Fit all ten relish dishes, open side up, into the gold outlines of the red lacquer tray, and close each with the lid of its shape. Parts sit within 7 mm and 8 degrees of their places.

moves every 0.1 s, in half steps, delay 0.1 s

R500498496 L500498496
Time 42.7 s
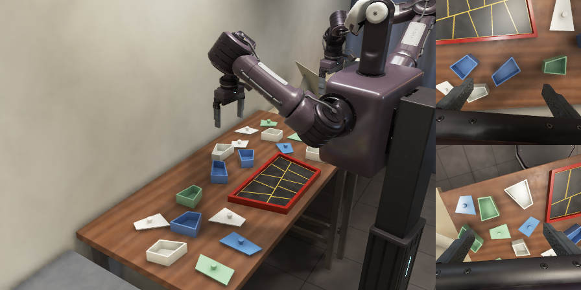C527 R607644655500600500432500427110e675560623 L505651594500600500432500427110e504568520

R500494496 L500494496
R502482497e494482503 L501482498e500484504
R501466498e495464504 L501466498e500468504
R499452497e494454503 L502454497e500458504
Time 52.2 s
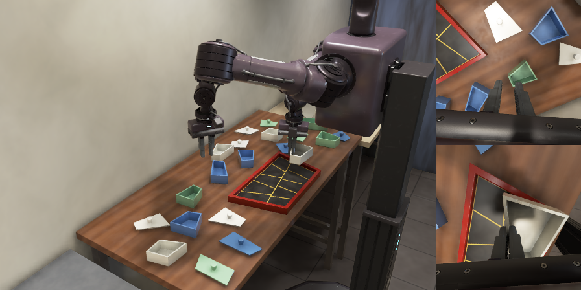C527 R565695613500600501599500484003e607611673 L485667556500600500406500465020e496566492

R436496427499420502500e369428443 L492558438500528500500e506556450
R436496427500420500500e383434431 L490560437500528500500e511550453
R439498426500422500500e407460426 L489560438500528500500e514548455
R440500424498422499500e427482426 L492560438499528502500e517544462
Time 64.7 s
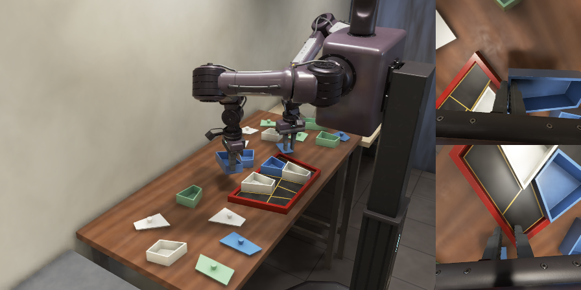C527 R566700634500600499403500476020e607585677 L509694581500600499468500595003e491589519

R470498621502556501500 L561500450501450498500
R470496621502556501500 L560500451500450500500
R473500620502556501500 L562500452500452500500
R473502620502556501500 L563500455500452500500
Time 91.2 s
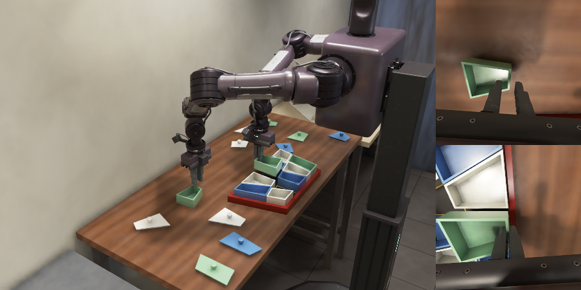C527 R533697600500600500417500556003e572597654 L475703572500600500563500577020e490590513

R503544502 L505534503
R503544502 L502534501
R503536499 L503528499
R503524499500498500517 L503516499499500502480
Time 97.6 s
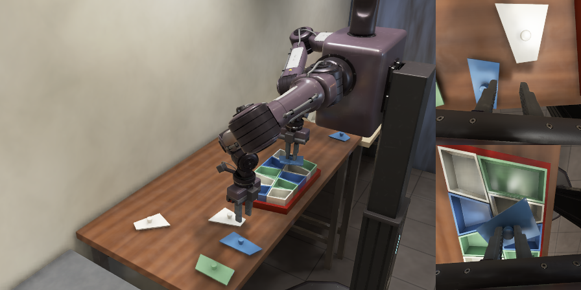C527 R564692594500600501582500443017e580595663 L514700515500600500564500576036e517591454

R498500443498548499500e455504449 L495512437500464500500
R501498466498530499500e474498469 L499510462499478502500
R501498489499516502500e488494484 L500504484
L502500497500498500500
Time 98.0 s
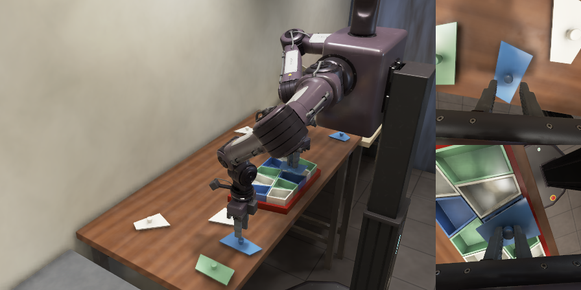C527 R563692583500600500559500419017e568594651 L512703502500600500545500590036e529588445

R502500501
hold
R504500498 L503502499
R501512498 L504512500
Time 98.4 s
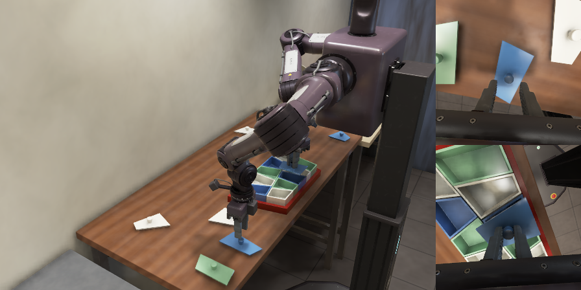C527 R563692583500600500559500419017e568594651 L512703502500600500544500590036e530588445

R499528497 L505526503
R501536498 L502534504
R502538501 L502536501
R502530501500500500500 L503528502
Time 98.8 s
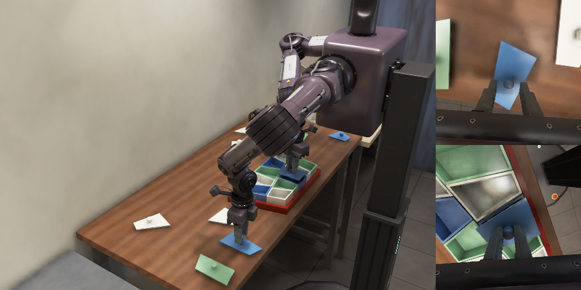C527 R562699583500600500559500419017e568599649 L512711503500600500544500590036e524589449

R503520502500500500519 L503518502499500502474
R504508500
L503500499500500500500
hold
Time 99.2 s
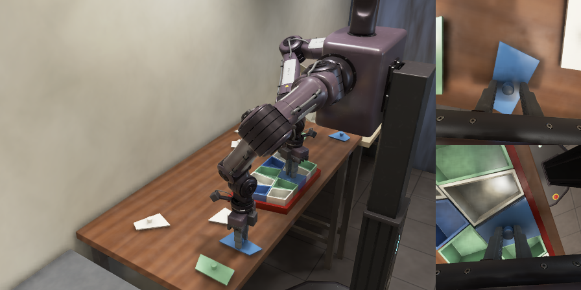C527 R562702583500600500559500419017e568601649 L513713503500600500544500590033e522590450

hold
R502500501
R502496501 L503494499
R502470501 L503468499
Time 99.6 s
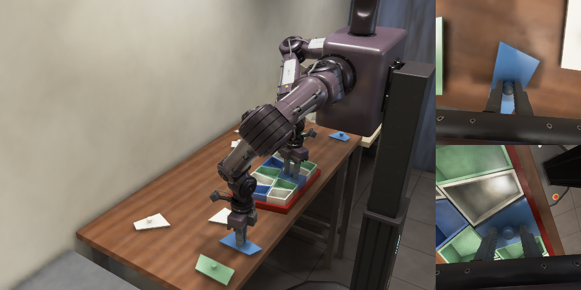C527 R562702583500600500559500419036e568601649 L512713503500600500544500590017e522590450

R504448505500498500500e499466509 L503442502500502500500
R513458521500494500500e510464519 L506434513500514500500
R523480545500490500500 L509434524500530500500
R533494579500482500500 L511432541500548500500
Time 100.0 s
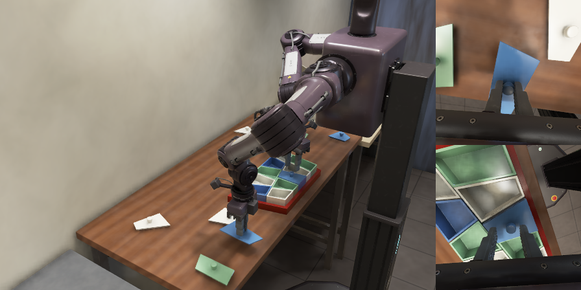C527 R564694588500600500563500422036e572594655 L513699505500600500555500584017e529588445

R544500604500476500500 L512434555500564500500
R553500613500472500500e604464585 L514458561500572500500
R558500612500472500500e619462575 L516486557500574500500
R558498607500472500500e634466563 L515498555500572500500
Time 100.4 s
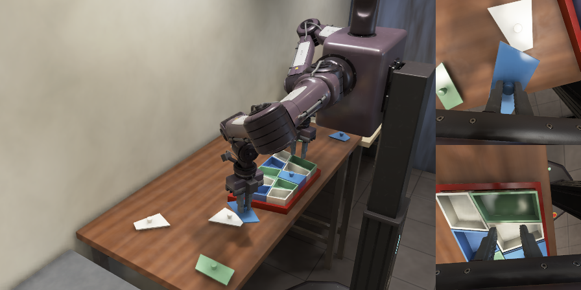C527 R575694612500600500577500436036e595587673 L516690518500600500590500544017e521589451

R562498605500472500500e651474550 L515500555500572500500
R566500602500472500500e662476531 L516500557500572500500
R568500603502472501500 L515498559500572500500
R568498599502474501500 L514498556502570501500
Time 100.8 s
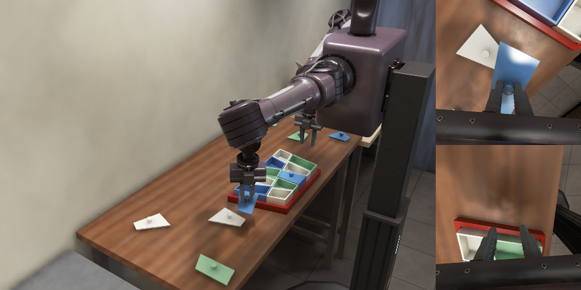C527 R587694632500600500587500452036e621582680 L518691529500600500600500496017e510592460

R567500592501474498500 L514498552502568501500
R566500582500474500500 L513498549500564500500
R564500578500476500500e637552433 L512500548500560500500
R570500579501476498500e605534433 L512498548500562500500
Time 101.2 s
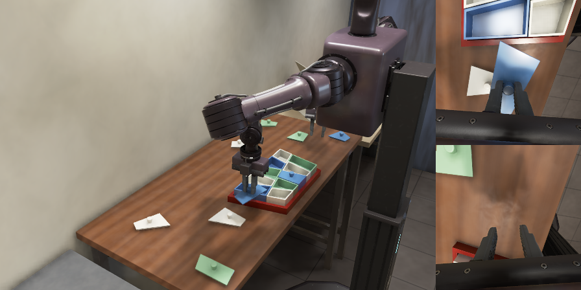C527 R603694655499600499596501472036e668591668 L521690542500600500581500442017e499594478

R580500585503474499500e578504436 L511498550500568500500
R587502589503472499500e564486444 L510500554500572500500
R589506590503472499500e547490453 L514500556500572500500e476496578
R586514586500472500500e532496465 L515500555500570500500
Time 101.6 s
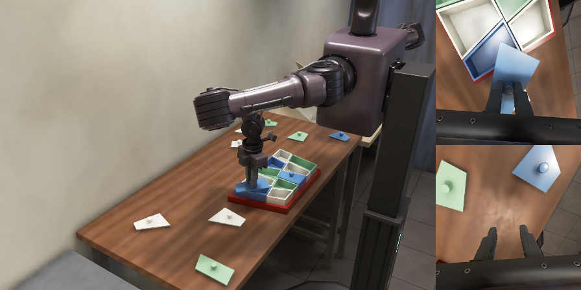C527 R621695674500600500600500492036e684590655 L524690555500600500539500408017e493595494

R584526578500474500500e518494480 L512502551501568498500
R573532562503478499500e503496495 L510504543503556499500
R551532540503484499500e495500504 L507504527502538501500
R526524519 L503504511500522500500
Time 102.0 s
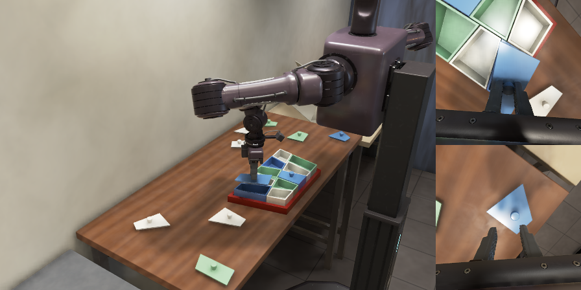C527 R637702689500600500600500508036e686589652 L526691565500600500498500400017e491595506

R509510505500496500500
hold
R500496496
L501498498
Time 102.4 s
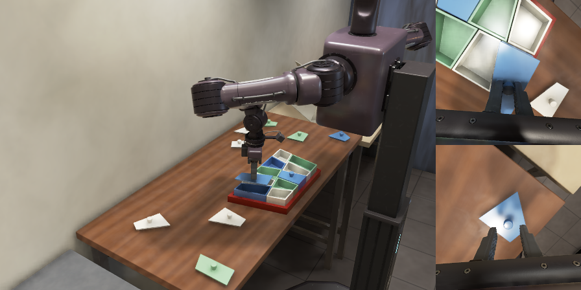C527 R638703690500600500599500510036e685589653 L526692565500600500494500400017e491595507

R502504497 L501504498
R500518496502502501500 L499518497
R499530495 L498532496
R499534497 L499538497
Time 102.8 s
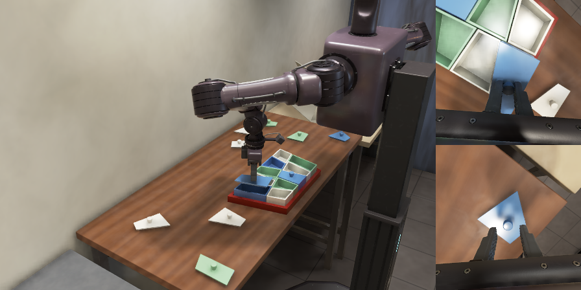C527 R638707690500600500600500509036e684589655 L526696565500600500494500400017e491597507

R501532498e473492531 L499534497
R502524497e473492526 L502524497
R502514497500500500474 L501514498502500501519
hold
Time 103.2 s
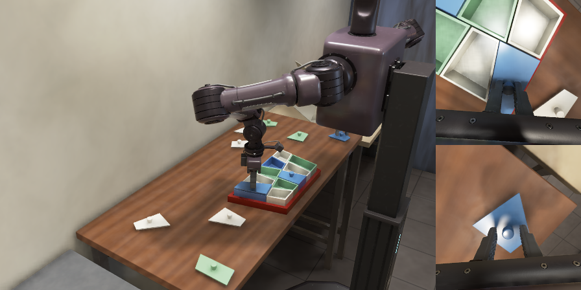C527 R638713690500600500600500509036e679588659 L526702565500600500494500400017e491600508

L500500496
hold
hold
R499498497
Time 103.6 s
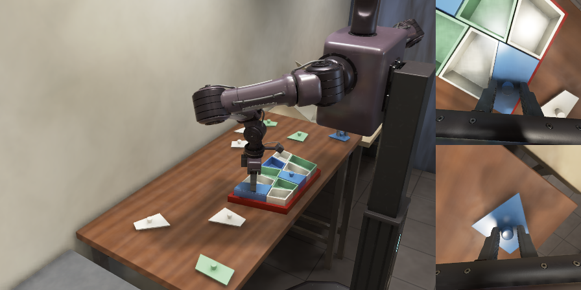C527 R638713690500600500600500509020e679588659 L526702565500600500494500400036e491600508

hold
hold
R499484497 L501486498
R499458497 L501458498
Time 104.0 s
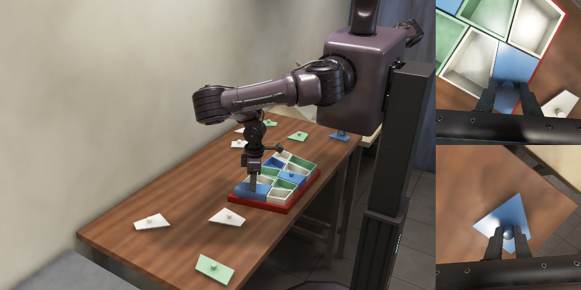C527 R638713690500600500600500509017e679588659 L526702565500600500494500400036e491600508

R496438491 L500450493500498500500
R482434478500498500500 L497470489500496500500
R464434463500496500500 L493490484500492500500
R443430447501494498500e508502491 L485498478500488500500
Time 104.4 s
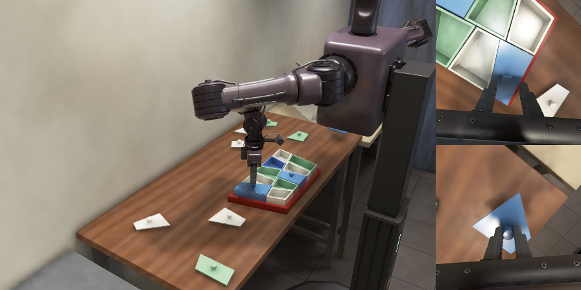C527 R635700687499600500599501510017e685586653 L525694564500600500497500400036e491596505

R429442434498492499500e494508506 L481500473500486500500
R426470432500490500500 L481500473500486500500
R427492430500490500500 L483500474500486500500
R427500430500490500500 L483498474500486500500
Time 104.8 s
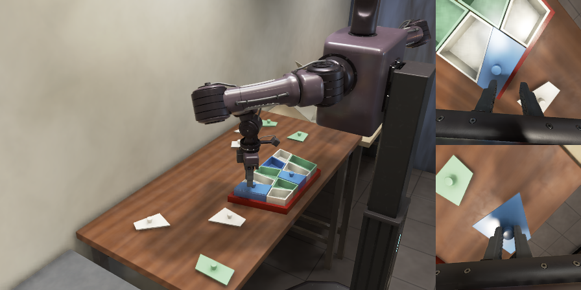C527 R620690673500600501599500517017e684587654 L521694559500600500507500400036e492595498

R427500430500492500500 L483498474500486500500
R428498429499492502500 L484500472500486500500
R427498430499490502500 L484500472500486500500
R427498430500490500500 L484500472500486500500
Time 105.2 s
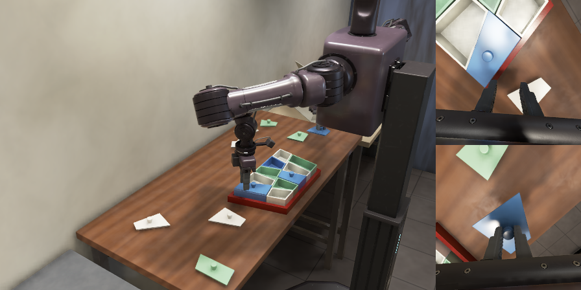C527 R601690656500600500597500525017e666589669 L516694552500600500520500402036e494594489

R429498431500492500500e389508554 L484500472500486500500
R427498430500492500500 L484500472500486500500
R428498433500490500500 L484498472500486500500
R429500431499490502500 L484498472500486500500
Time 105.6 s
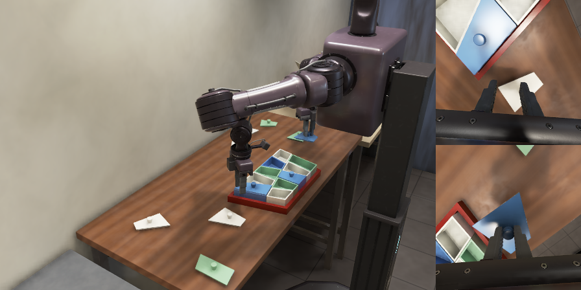C527 R585690641500600501595500531017e640591679 L512694547500600500530500405036e497593482

R427498430499492502500 L483500474500486500500
R428498429500492500500 L483500474500486500500
R429498431500490500500 L484502472500486500500
R429500431500490500500e380506473 L485506473500484500500
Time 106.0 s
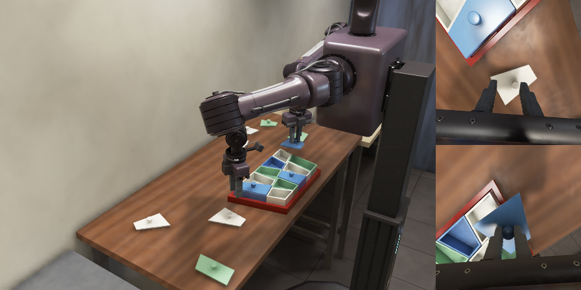C527 R570690627500600500593500537017e618594679 L509694542500600500539500408036e499593477

R430500432499492502500e382490460 L484514475500486500500
R435502437499492502500e395488454 L486526476499488502500
R445502448499492502500 L489532480499488502500
R464502466 L494532487502492501500
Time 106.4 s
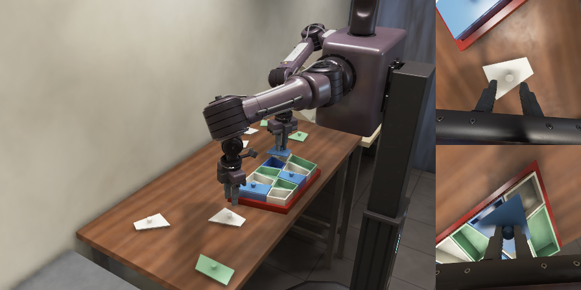C527 R553691612500600500590500544017e589594669 L505700536500600500550500413036e502594471

R482502483500498500500 L499524495
R497500494 L503510499500498500500
hold
hold
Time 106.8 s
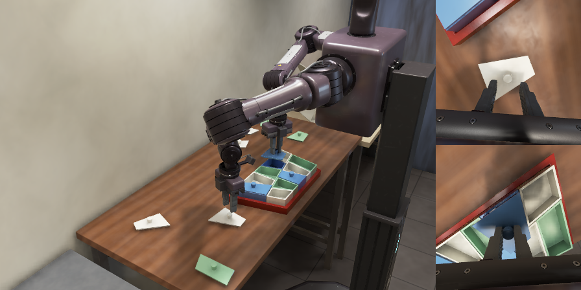C527 R550691609500600500590500544017e586595667 L504703535500600500552500414036e502595471

hold
hold
R503514499 L502512501
R504530500 L501526503
R504538500 L503536502
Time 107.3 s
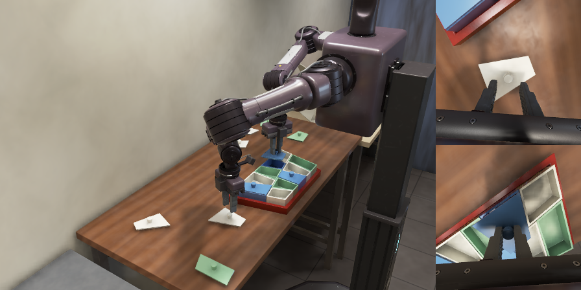C527 R550693609500600500590500544017e586595667 L504704535500600500552500414036e502595472

R502538501499502502500 L504536500
R504530500 L502528501e491506516
R502518501500500500519 L502516501499502502474
R504508500 L502506501
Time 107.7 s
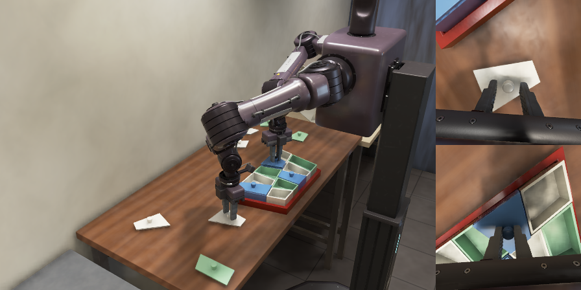C527 R551701609500600500590500544017e585601666 L504712535500600500551500414036e500598476

R504502500 L503502499500500500500
hold
hold
hold
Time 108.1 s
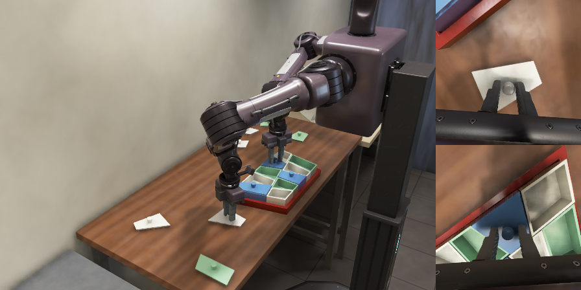C527 R551702609500600500590500544036e585601665 L504713535500600500551500414018e500598476

R502494501 L503492499
R502470501 L503468499
R501448503500498500500 L505442503
R494458519500488500500 L513434514
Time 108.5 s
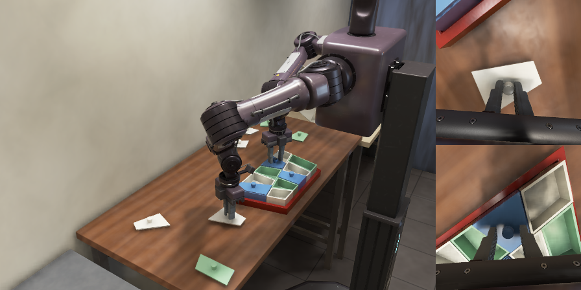C527 R550698609500600500590500544036e586598666 L504708535500600500551500414017e501596473

R484480539500476500500 L521434528500498500500
R467494569499458502500e519468515 L533432551500496500500
R455498591500444500500 L546434565500496500500
R450500600500438500500 L548460569500496500500
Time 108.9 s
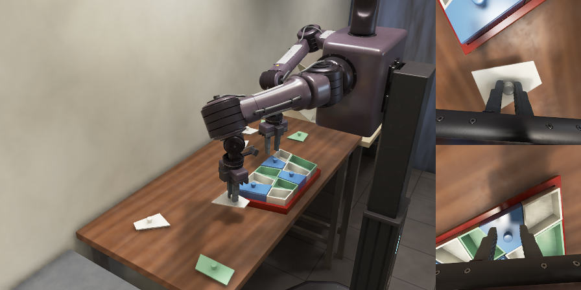C527 R546694618500600500580500560036e589593669 L508695541500600501552500415017e499593476

R450500600500436500500 L550488570498496499500e466508591
R451498598500436500500 L551498568500496500500e472510597
R452498597499436502500 L549498567500496500500e479508596
R452502597501436503500 L550500570500496500500e484500604
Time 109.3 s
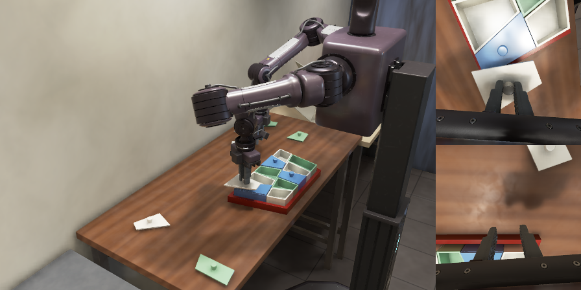C527 R534694640501600500543500590036e591587670 L518690557500600500555500416017e492594494

R451510598502436501500 L550500570502496501500e493496604
R453522595500440500500 L546502565502496501500e502502593
R457530584500446500500e460530473 L542502559501496498500e508498583
R469532558502458501500e468540475 L532502541501496498500e508492562
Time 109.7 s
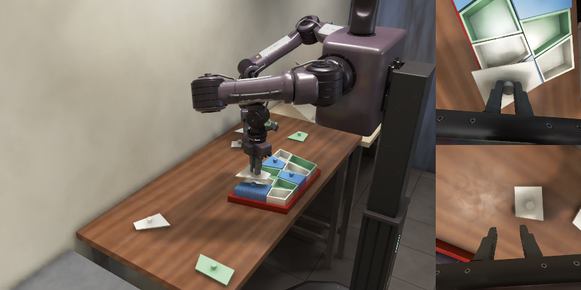C527 R523697662500600499496501600036e585586667 L529691573499600500558500418017e491595517

R483530534502474501500e475534479 L519502523e509490540
R495516513502488501500e485524487 L509502508
L504498500
hold
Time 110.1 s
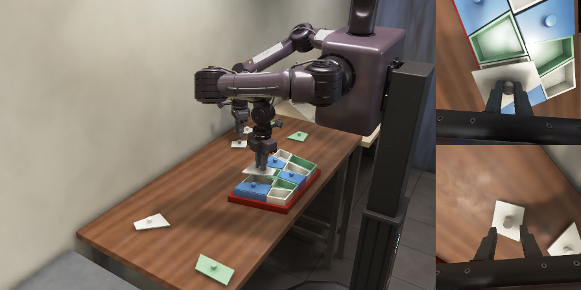C527 R517703672500600500474500597036e581592663 L533692579500600500559500419017e492593526

hold
hold
hold
L498500499
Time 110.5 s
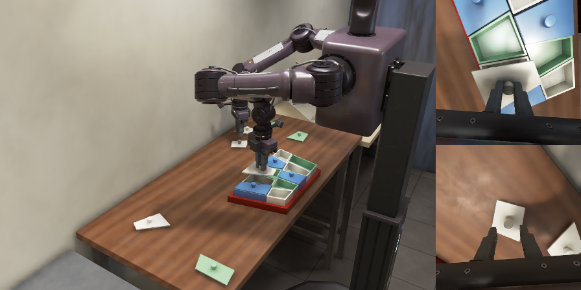C527 R518703672500600500474500597036e581592663 L534692579500600500559500419017e492593526

hold
hold
hold
R504512498 L502512497
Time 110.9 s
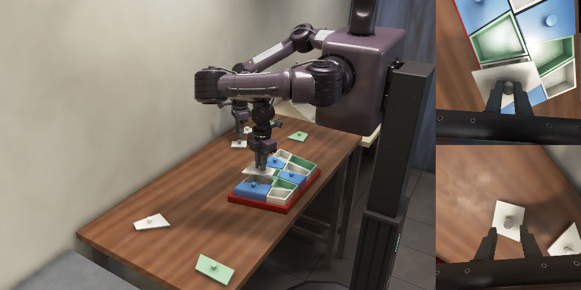C527 R518703672500600500474500597036e581592663 L533692579500600500559500419017e492593526

R505528499 L503528495
R504536498 L502536497
R502536497 L501536498
R502528497 L501528498
